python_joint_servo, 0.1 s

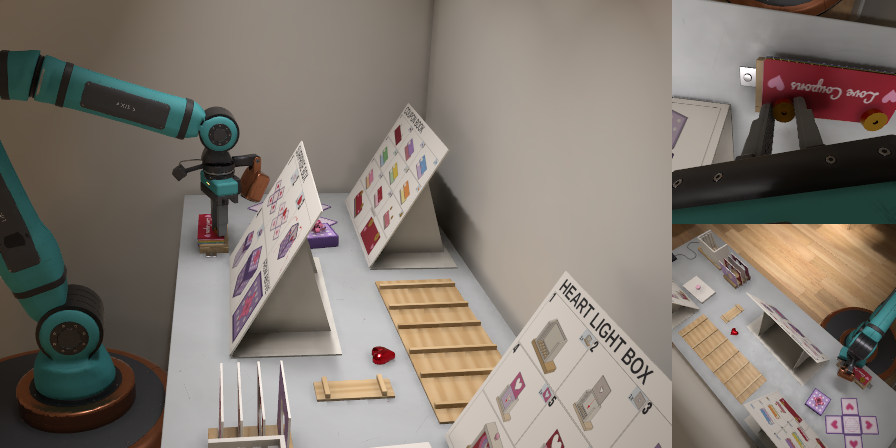R joints 9 -25 133 0 72 -15, 387 -50 47, 0 0 -100, -10 99 0, 24. Base. Camera -43 -1736 727, 36 86 -36, 93 -37 3
arm.servo_j([0.154, -0.429, 2.319, 0.002, 1.251, -0.257])
arm.gripper.move(0.024)
base.move(0.000, 0.000, 0.000)

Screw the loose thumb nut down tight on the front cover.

arm.servo_j([0.154, -0.429, 2.320, 0.001, 1.250, 0.389])
arm.gripper.move(0.012)
